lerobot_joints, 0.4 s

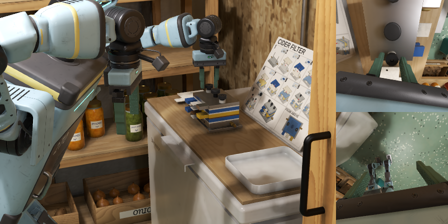R joints 18 136 42 119 -39 86 -131, 354 -247 302, 0 0 -100, 0 -100 0, 110. L joints 124 80 -82 95 92 -103 -58, 452 522 134, -1 0 -100, -96 -28 1, 37. Torso joints 380. Base. Camera 648 -1357 748, -17 92 -35, 98 17 -3
{"right_j1.pos": 18.4, "right_j2.pos": 136.4, "right_j3.pos": 41.6, "right_j4.pos": 118.6, "right_j5.pos": -39.1, "right_j6.pos": 86.2, "right_j7.pos": -131.1, "right_grip.pos": 100, "left_j1.pos": 123.8, "left_j2.pos": 79.7, "left_j3.pos": -81.8, "left_j4.pos": 94.8, "left_j5.pos": 92.4, "left_j6.pos": -103.2, "left_j7.pos": -58.4, "left_grip.pos": 33, "t1.pos": 380.2, "forward.pos": 0.0, "left.pos": 0.0, "turn_left.pos": 0.0}

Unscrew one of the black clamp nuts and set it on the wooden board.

{"right_j1.pos": 18.5, "right_j2.pos": 136.4, "right_j3.pos": 41.7, "right_j4.pos": 118.5, "right_j5.pos": -39.0, "right_j6.pos": 86.3, "right_j7.pos": -131.1, "right_grip.pos": 100, "left_j1.pos": 125.7, "left_j2.pos": 79.6, "left_j3.pos": -83.7, "left_j4.pos": 95.1, "left_j5.pos": 92.3, "left_j6.pos": -103.2, "left_j7.pos": -113.5, "left_grip.pos": 33, "t1.pos": 379.1, "forward.pos": 0.0, "left.pos": 0.1, "turn_left.pos": 0.0}
